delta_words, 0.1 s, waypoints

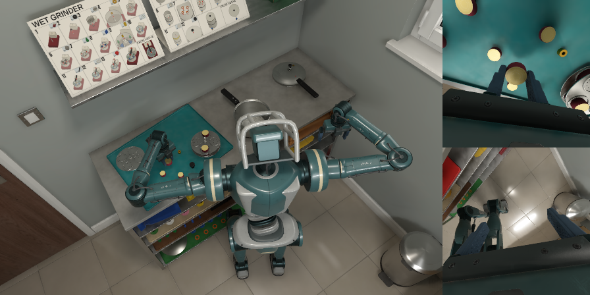R 447 1304 921, 0 100 0, 100 0 7, 110. L -379 1411 892, 0 100 -1, 69 0 72, 37. Base. Camera 1498, -6 82 56, 100 7 0

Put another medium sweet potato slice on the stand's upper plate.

L right 70 up 10 away 70 tipaway 0 close 2 B500500500
